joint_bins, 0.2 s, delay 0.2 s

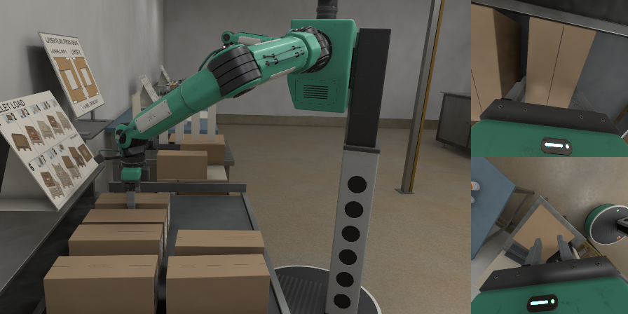R joints 98 61 -91 61 91 -96 -77, 656 -607 1159, 2 1 -100, -98 22 -1, 33. L joints 56 77 -87 89 82 -60 -140, 481 576 839, 0 0 -100, 43 -90 0, 83. Torso joints 736. Base. Camera -124 1448 1267, 31 -91 -26, -94 -34 4

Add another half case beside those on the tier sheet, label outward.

128 128 128 128 128 128 128 76 131 132 130 133 128 123 129 154 128 128 128 128
